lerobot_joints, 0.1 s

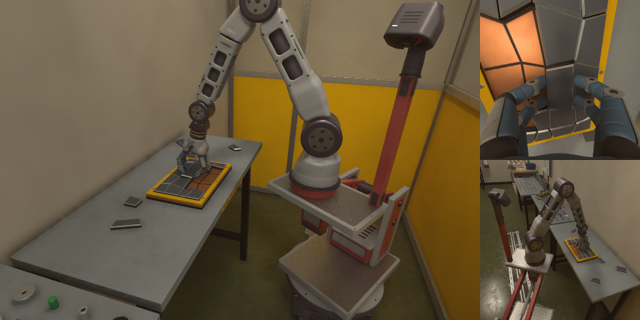R joints 55 25 131 0 12 3, 563 -373 36, 12 -17 -98, 52 -83 21, 39, tips 19 -27 146, 18 28 146, -18 29 146, -18 -28 146. Torso joints 361. Base. Camera 1051 476 546, -59 -68 -43, -76 65 2
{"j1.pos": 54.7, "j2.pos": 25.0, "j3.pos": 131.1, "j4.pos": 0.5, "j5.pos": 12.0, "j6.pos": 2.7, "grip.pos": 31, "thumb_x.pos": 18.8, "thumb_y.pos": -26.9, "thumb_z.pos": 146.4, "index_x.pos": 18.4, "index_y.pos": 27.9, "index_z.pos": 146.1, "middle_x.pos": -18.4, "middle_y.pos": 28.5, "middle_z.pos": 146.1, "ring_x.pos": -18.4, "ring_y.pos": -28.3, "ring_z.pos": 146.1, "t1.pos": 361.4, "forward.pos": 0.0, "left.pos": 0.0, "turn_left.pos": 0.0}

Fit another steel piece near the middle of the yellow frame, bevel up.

{"j1.pos": 54.7, "j2.pos": 25.0, "j3.pos": 131.1, "j4.pos": 0.6, "j5.pos": 11.9, "j6.pos": 2.5, "grip.pos": 31, "thumb_x.pos": 18.6, "thumb_y.pos": -27.3, "thumb_z.pos": 146.2, "index_x.pos": 18.4, "index_y.pos": 28.4, "index_z.pos": 145.8, "middle_x.pos": -18.4, "middle_y.pos": 29.1, "middle_z.pos": 145.8, "ring_x.pos": -18.4, "ring_y.pos": -28.9, "ring_z.pos": 145.9, "t1.pos": 361.4, "forward.pos": 0.0, "left.pos": 0.0, "turn_left.pos": 0.0}
